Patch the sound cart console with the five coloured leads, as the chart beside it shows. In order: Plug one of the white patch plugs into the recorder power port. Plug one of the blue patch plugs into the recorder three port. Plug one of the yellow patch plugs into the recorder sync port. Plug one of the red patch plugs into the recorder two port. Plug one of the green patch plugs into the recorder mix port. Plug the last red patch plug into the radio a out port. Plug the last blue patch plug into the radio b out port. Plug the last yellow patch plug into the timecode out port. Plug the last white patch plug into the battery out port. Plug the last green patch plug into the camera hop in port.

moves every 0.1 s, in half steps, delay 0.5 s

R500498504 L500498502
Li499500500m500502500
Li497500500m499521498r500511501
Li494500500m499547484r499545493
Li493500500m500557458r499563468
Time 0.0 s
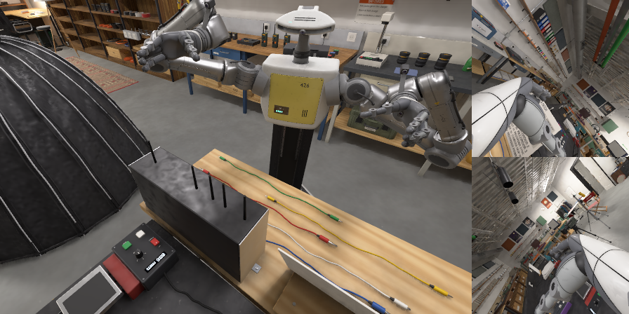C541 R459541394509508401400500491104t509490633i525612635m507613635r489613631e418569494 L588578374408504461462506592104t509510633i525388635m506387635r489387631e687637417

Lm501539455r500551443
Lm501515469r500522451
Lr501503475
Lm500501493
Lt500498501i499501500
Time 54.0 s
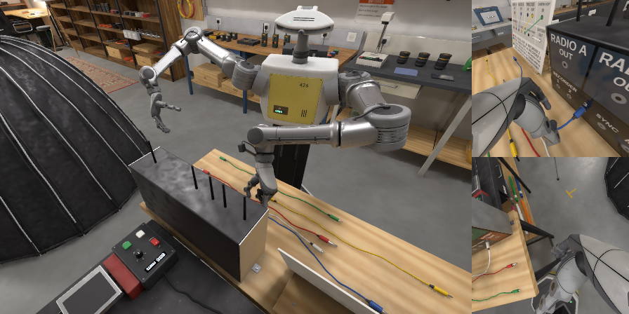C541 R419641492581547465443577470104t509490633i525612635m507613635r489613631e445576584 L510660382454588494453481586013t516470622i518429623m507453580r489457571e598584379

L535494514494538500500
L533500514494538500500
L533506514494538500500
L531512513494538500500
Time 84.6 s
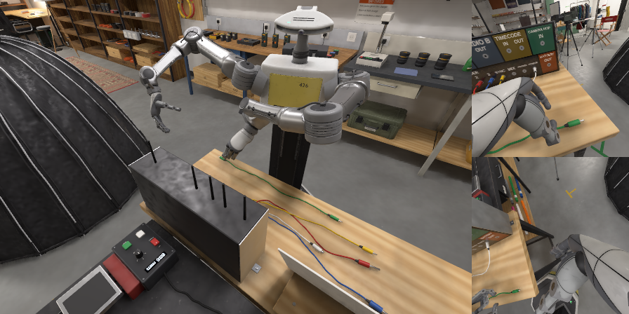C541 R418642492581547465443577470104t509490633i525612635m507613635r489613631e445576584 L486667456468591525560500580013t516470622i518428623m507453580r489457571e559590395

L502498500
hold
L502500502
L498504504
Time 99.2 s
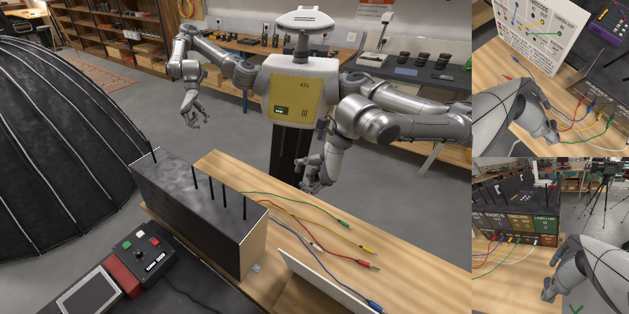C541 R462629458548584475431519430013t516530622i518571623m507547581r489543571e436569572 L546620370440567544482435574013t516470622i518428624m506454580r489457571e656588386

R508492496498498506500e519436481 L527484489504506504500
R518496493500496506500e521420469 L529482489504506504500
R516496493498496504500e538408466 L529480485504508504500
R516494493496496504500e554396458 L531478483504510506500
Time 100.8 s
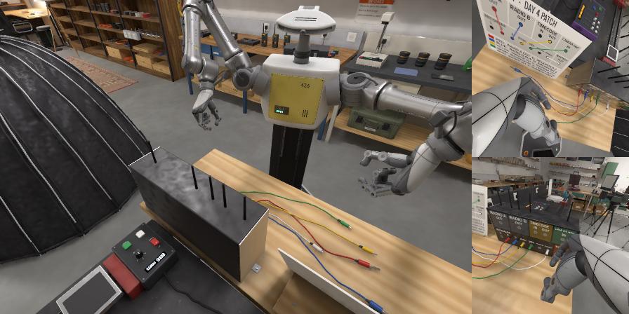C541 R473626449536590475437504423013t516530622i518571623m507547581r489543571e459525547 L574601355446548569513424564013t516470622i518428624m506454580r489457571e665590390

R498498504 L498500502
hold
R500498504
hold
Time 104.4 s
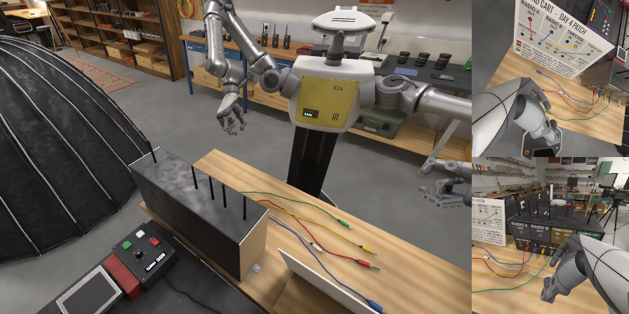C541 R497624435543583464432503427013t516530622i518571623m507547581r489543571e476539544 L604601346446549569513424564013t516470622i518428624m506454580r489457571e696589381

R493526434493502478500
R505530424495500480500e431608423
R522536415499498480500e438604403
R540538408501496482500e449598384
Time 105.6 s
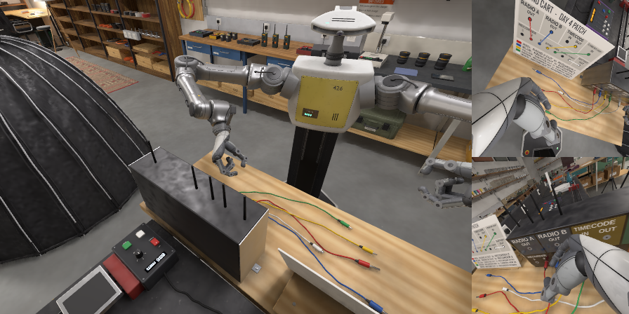C541 R503638390570558458436524427013t516530622i518571623m507547581r489543571e442594501 L604601346446549569513424564013t516470622i518428624m506454580r489457571e696589381

R631528446505486522500e583484356 Le496506498
R624524456503486524500e592472368
R618526465501486524500e597470382
R607520471499488526500e601468396
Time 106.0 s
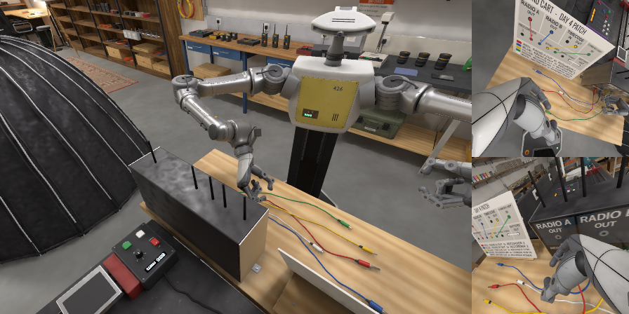C541 R527646372572562471444528422013t516530622i518571623m507547581r489543571e450599467 L604601346446549569513424564013t516470622i518428624m506454580r489457571e696589381

R597518478497490526500e598468412
R585518484495490526500e600470424
R573516487493492524500e591468440
R562512491493494522500e582474452
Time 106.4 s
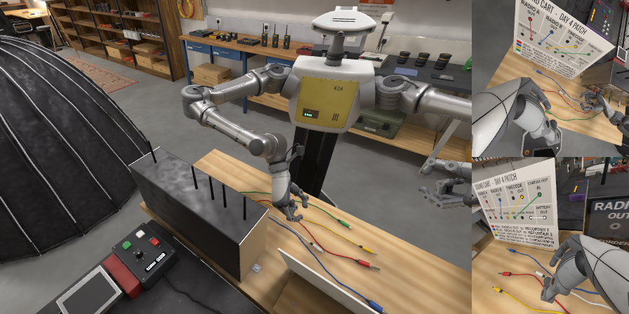C541 R554654361565573481450523417013t516530622i518571623m507547581r489543571e467595440 L604601346446549569513424564013t516470622i518428624m506454580r489457571e696590381

R552508492493494520500e574478461
R540506496495496518500e565484469
R532504497495496514500e555486476
R522504499496498510500e541490484
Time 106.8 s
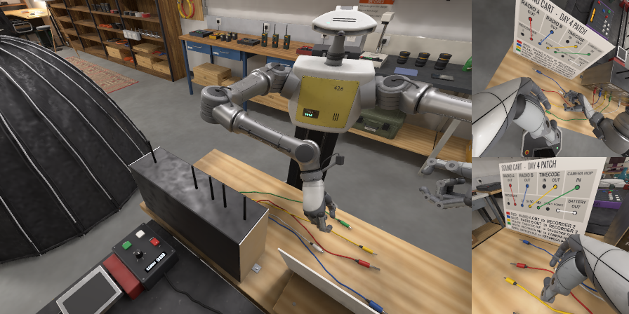C541 R573659356553583484453513413013t516530622i518571623m507547581r489543571e487588425 L604601346446549569513424564013t516470622i518428624m506454580r489457571e696589381

R512502501496498506500
R504498502
hold
R500498502
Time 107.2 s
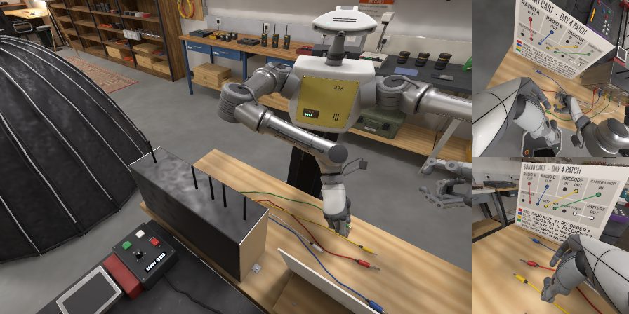C541 R583661354542589483455504411013t516530622i518571623m507547581r489543571e500583418 L604601346446549569513424564013t516470622i518428624m506454580r489457571e696589381

hold
hold
R496502498
R492508492
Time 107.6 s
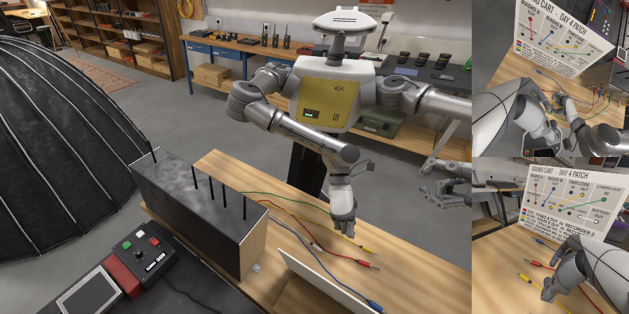C541 R585661353539590481456500410013t516530622i518571623m507547581r489543571e503582417 L604601346446549569513424564013t516470622i518428624m506454580r489457571e696589381

R487520481
R481532469
R478540461
R478542459500502500500
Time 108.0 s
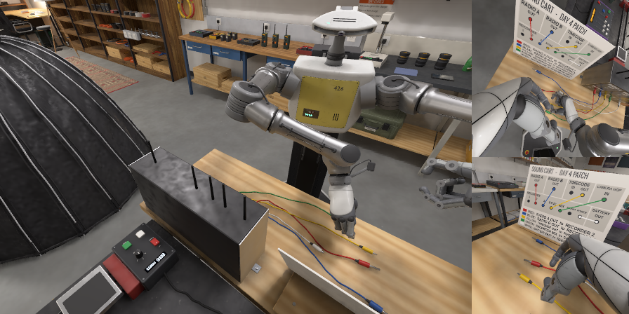C541 R585662353539590481456500410013t516530622i518571623m507547581r489543571e503582417 L604601346446549569513424564013t516470622i518428624m506454580r489457571e696589381

R479540467
R483540477
R490536490
R496532498
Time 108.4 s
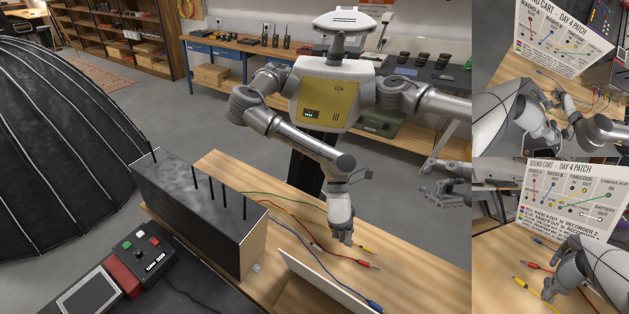C541 R582668347539590482457500410013t516530622i518571623m507547581r489543571e503587417 L604601346446549569513424564013t516470622i518428624m506454580r489457571e696589381

R500522500
R502514502
R506506500
R512502499
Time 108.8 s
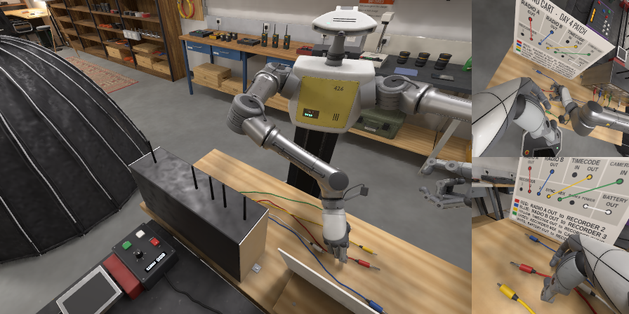C541 R579677341538591482456501410013t516530622i518571623m507547581r489543571e504594416 L604601346446549569513424564013t516470622i518428624m506454580r489457571e696589381

R518498497
R522498495
R524498493
R526498493
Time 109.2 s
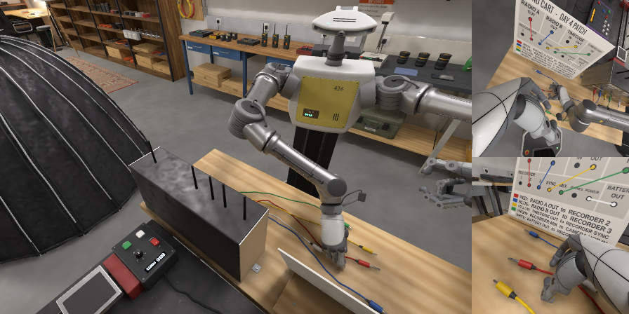C541 R579681341538590481456500410013t516530622i518571623m507547581r489543571e505597415 L604601346446549569513424564013t516470622i518428624m506454580r489457571e696589381

R524498493
R522498493
R518498493
R516498493
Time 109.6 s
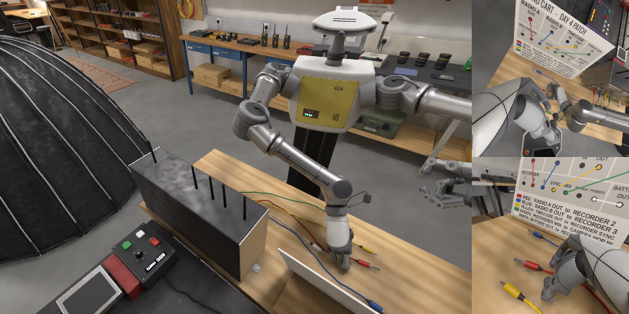C541 R584681339538591482456500410013t516530622i518571623m507547581r489543571e509598414 L604601346446549569513424564013t516470622i518428624m506454580r489457571e696589381

R510498494
R504498496
Rt500501500
R498500500
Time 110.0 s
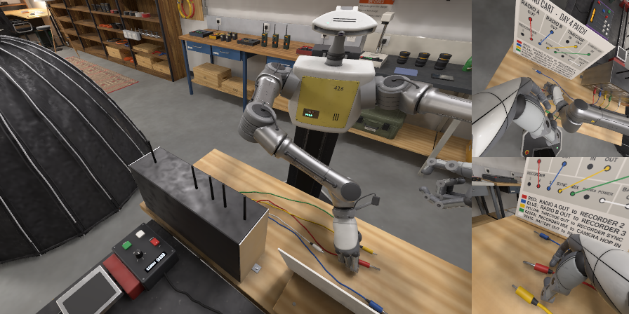C541 R588681337538590482456501410013t516530622i518571623m507547581r489543571e514599412 L604601346446549569513424564013t516470622i518428624m506454580r489457571e696589381

hold
hold
hold
R500498502t500504500i500496500
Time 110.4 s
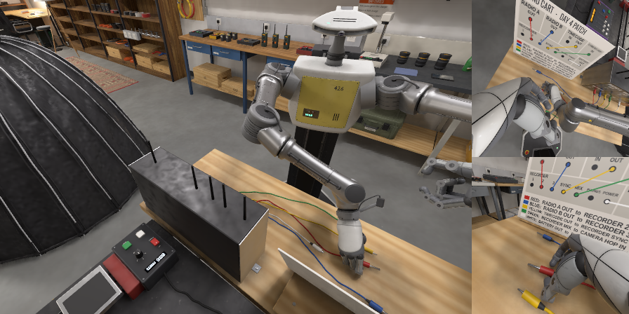C541 R590681336538590481456500410013t516530622i518571623m507547581r489543571e515599412 L604601346446549569513424564013t516470622i518428624m506454580r489457571e696589381

Rt501505500
Rt501505500i501495500
Rt501505500i501495500
Rt501505500i501495500
Rt500502500i500498500
Rt500505498i500494497m500500498r500501499
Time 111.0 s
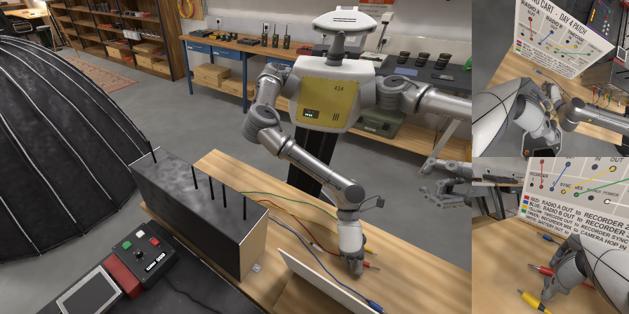C541 R590681335538590481456500410009t517533622i518569624m507547581r489543571e516599412 L604601346446549569513424564013t516470622i518428624m506454580r489457571e696589381

Rt501511495i502489494m500500496r500500497
Rt501516493i503484491r500500497
R500490502t502516494i503486493m500500497r500500497
R500478504t501516494m500500497r500500497
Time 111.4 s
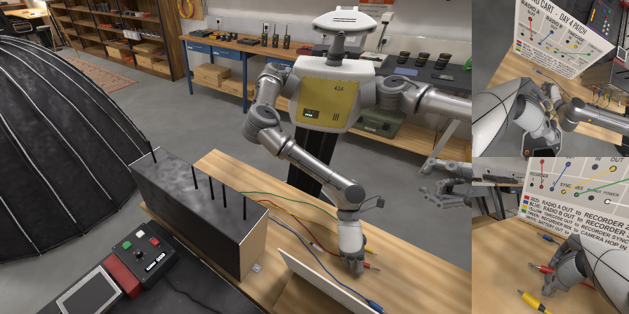C541 R590681335538590481456500410002t517537623i519565624m507547581r489543571e516599412 L604601346446549569513424564013t516470622i518428624m506454580r489457571e696589381

R496458506t501515494m500500497r500500497
R492446508500504500500t501515494m500500497r500500497
R481440511500512498500t501515494i501486493m500500497r500501497
R471448521500520496500t501515494m500500497r500501497
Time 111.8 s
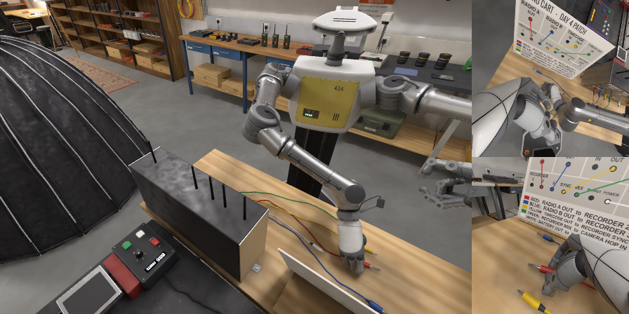C541 R590681335538590481456500410001t518538622i519563622m507547577r489543568e516599412 L604601346446549569513424564013t516470622i518428624m506454580r489457571e696589381

R457456528502528496500t501515494m500500497r500501497
R448468536502534496500t501515494m500500497r500501498
R444472537502538494500t501515494m500501498r500501499
R442474537502540494500t501515494m500501498r500502499
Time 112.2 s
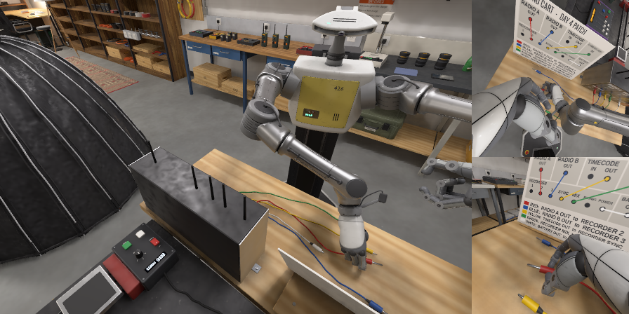C541 R589672336538590480454500411000t518539622i520563623m507547573r489544564e513593413 L604601346446548569513424564013t516470622i518428624m506454580r489457571e696589381

R440474537504540494500t501515494m500501499
R440476539504540494500t501515494
R440476539504540494500t501515494
R442476537504540494500t501515494
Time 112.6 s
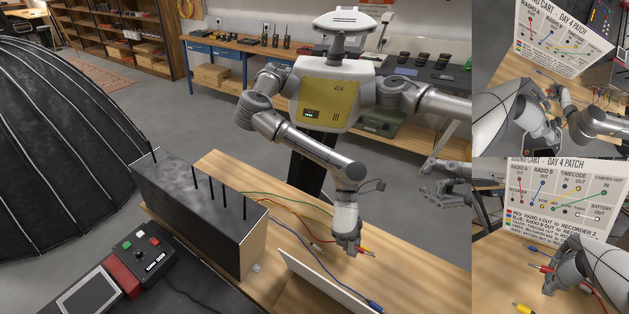C541 R580664341536589473437502423000t518539622i519563623m507547569r489545561e507586415 L604601346446548569513424564013t516470622i518428624m506454580r489457571e696589381

R442474537502540496500t501515494
R442474537502540496500t501515494
R442474537504540494500t501515494
R442474537504540494500t501515494
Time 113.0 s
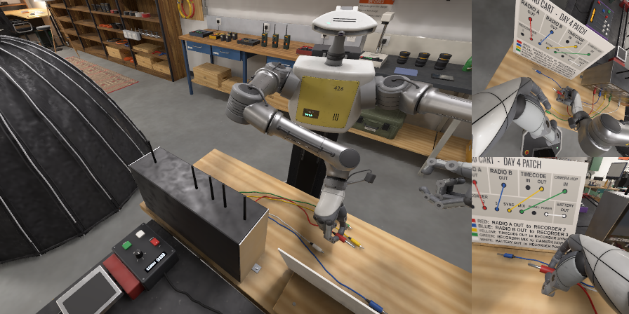C541 R568659348532588465418508443001t518539622i519563623m507548568r489547560e501582418 L604601346446548569513424564013t516470622i518428624m506454580r489457571e696589381

R442476537504540494500t501515494
R442476537502542494500t501515494
R442476537502542494500t501515494
R442474537504540494500t501515494
